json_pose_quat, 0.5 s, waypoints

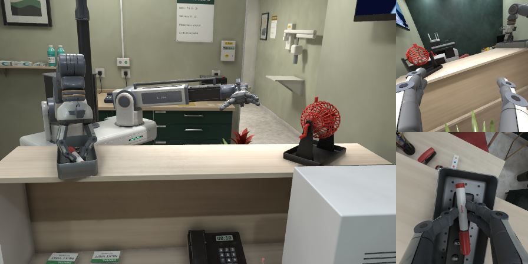R 527 -409 39, 20 -14 -97, -32 -94 7, 11, tips 0 -14 146, 12 14 147, -12 16 147. L 621 282 88, 49 -87 -7, -85 -46 -27, 126, tips 0 75 145, 12 -74 147, -12 -74 147. Camera 1307 -864 381, -59 75 -30, 78 63 3
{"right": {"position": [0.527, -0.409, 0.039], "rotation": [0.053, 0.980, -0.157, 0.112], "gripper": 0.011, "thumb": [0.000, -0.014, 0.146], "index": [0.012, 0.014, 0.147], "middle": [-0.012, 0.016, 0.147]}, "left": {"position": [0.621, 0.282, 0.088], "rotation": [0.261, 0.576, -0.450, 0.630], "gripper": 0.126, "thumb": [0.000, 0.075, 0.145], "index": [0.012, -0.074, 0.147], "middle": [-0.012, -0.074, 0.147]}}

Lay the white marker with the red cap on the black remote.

{"right": {"position": [0.527, -0.408, 0.038], "rotation": [0.051, 0.980, -0.155, 0.112], "gripper": 0.020, "thumb": [0.000, -0.018, 0.146], "index": [0.012, 0.018, 0.147], "middle": [-0.012, 0.021, 0.147]}, "left": {"position": [0.621, 0.283, 0.088]}}
